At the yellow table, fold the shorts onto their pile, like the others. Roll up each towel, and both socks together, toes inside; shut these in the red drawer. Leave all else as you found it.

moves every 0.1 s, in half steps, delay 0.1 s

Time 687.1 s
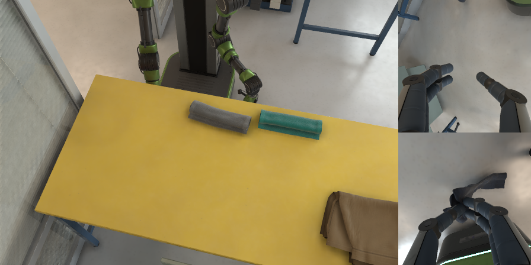C562 R439999511499600500413499550000t500492645i512506647m488506647e422897566 L545973527461582458556557560040t500529645i512472647m488472647e514908614

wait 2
R498498501498498501500 L494500499500496500500t500499500m500501500
R496498500497496502500 L490500495502494499500t500495499i500504499m500504499
R494500501495490503500 L485502491502490496500t500497500i500503500m500503500
R491500501492488503500 L480502487502486496500t500495499i500504499m500504499
R489500502490484504500 L473502484502480496500t500501500i500499500m500500501
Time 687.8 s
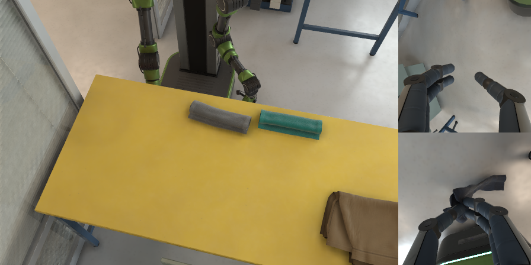C562 R438999511498600498412499547000t500492645i512506647m488506647e421898568 L544973526463583458554556563034t500526645i512475646m488475646e514908614

R485502502492482505500 L468504482504476495500t500501500i500500501m500500501
R483500503490478506500 L461504480506472494500i500499501m500499500
R481500503488474507500 L456506478506470494500
R480500506486472509500 L452506476507468496500
R480498506485468510500 L449508480508466497500
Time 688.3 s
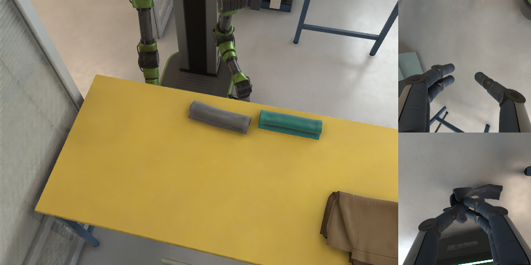C562 R435999511495599490406499533000t500493645i512506647m488506647e420901573 L536974522475586455543552574034t500526645i512475647m488475646e519908616

R478498507484466512500 L448508485508466497500
R478496509484466512500 L449510490508466497500
R476494510484466512500 L448510497507466500500
R475492513485466514500 L450510503507466500500
R476490515485466514500 L450510510508466502500
